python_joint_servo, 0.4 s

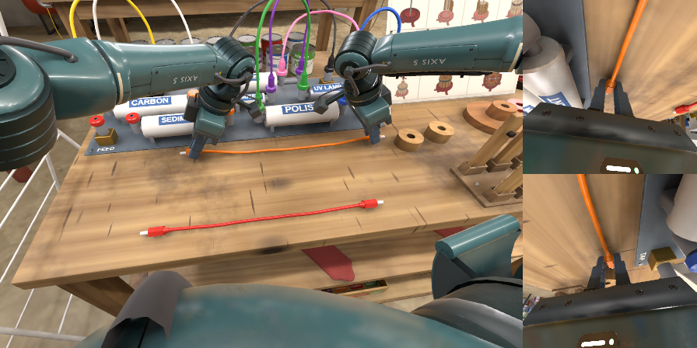R joints 113 60 -125 102 -100 95 -40, 436 -422 20, -8 -46 -89, 98 -18 0, 16. L joints 100 -17 -117 49 -81 95 -44, 527 -27 20, 12 45 -88, -97 25 0, 16. Torso joints 214. Base. Head -20 48. Camera 104 -27 381, 63 -23 -74, -34 -94 0
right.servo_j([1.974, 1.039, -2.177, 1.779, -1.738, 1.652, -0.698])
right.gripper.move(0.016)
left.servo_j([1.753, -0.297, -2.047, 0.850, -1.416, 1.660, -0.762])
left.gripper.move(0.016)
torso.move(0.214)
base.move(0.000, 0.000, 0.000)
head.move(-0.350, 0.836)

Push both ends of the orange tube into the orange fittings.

right.servo_j([2.067, 1.203, -2.017, 1.753, -1.485, 1.598, -0.824])
right.gripper.move(0.000)
left.servo_j([1.828, -0.046, -1.835, 1.027, -1.283, 1.534, -0.761])
left.gripper.move(0.000)
